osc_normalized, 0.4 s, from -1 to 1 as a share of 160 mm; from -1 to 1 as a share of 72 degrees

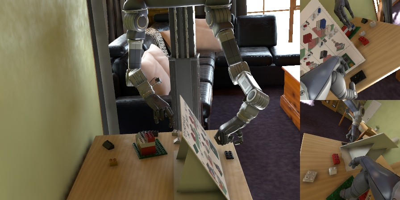R 421 -22 110, 2 8 -100, 53 85 8, 77, tips 15 0 124, 24 92 125, 6 93 125, -10 40 65, -21 39 60. L 518 275 49, 0 0 -100, -18 98 0, 26, tips 16 -19 106, 16 -75 108, 6 -43 74, -10 -40 66, -22 -39 60. Base. Camera 2005 336 777, -92 -24 -32, -23 97 -8

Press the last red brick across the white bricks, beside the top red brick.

[-0.061, 0.453, -0.184, -0.041, -0.073, 0.377, -0.60, 0.000, 0.000, 0.000, 0.000, 0.000, 0.000, 0.000, 0.000, 0.000, 0.000, 0.000, 0.000, 0.000, 0.000, 0.000, 0.000, 0.000, 0.000, 0.000, 0.000, 0.000, 0.46, 0.000, 0.000, 0.000, 0.000, 0.000, 0.000, 0.000, 0.000, 0.000, 0.000, 0.000, 0.000, 0.000, 0.000, 0.000, 0.000, 0.000, 0.000]
